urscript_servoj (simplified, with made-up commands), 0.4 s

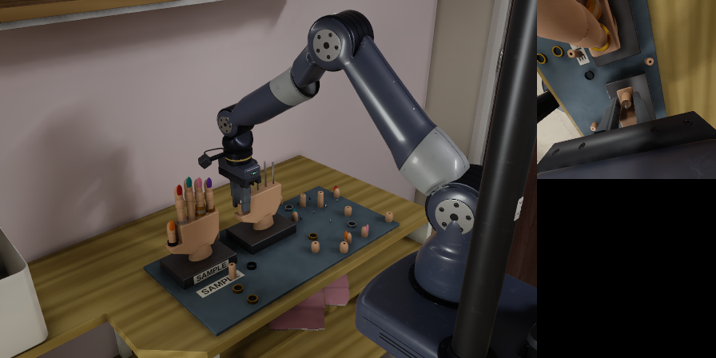R joints -12 51 72 0 57 -78, 580 114 129, 0 0 -100, 100 1 0, 25. Torso joints 550. Base. Camera -308 746 745, 69 -56 -45, -64 -77 -3
servoj([-0.2146, 0.8844, 1.2534, 0.0015, 1.0001, -1.3660])
rq_move(196)
set_torso([0.550])
set_base([0.000, 0.000, 0.0000])

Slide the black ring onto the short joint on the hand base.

servoj([-0.2442, 0.7744, 1.3078, 0.0005, 1.0565, -1.2948])
rq_move(164)
set_base([0.000, 0.000, 0.0002])
